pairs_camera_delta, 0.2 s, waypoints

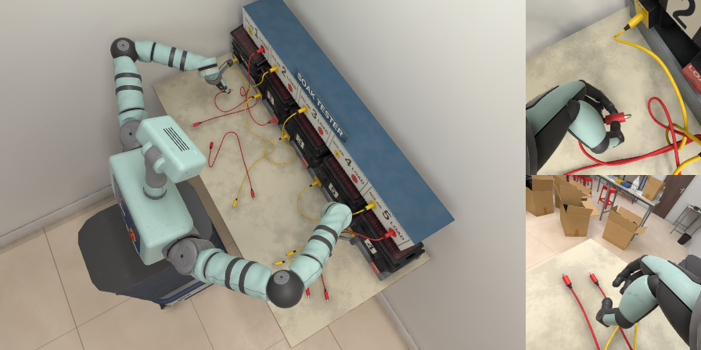R 193 289 1134, 25 60 76, -80 57 -19, 13, tips 15 22 91, 14 57 92, 5 37 62. L -145 -349 1448, 56 53 64, 51 39 -77, 2, tips 11 -28 91, 16 -47 93, 5 -38 52. Base. Camera 1265, 2 -38 -93

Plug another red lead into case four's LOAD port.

R: position x=+10 y=+45 z=+4 rotation rx=-5.7 ry=+3.2 rz=+6.7 grip=-1 thumb thumb_x=+0 thumb_y=+0 thumb_z=+0 index index_x=+0 index_y=+0 index_z=+0 middle middle_x=+0 middle_y=+0 middle_z=+1 | L: position x=+0 y=+0 z=+1 rotation rx=+0.1 ry=+0.2 rz=+0.6 grip=-2 thumb thumb_x=+5 thumb_y=-15 thumb_z=-7 index index_x=+2 index_y=+13 index_z=-8 middle middle_x=+0 middle_y=+0 middle_z=+0 | base forward=+0 left=+0 turn_left=+0.0
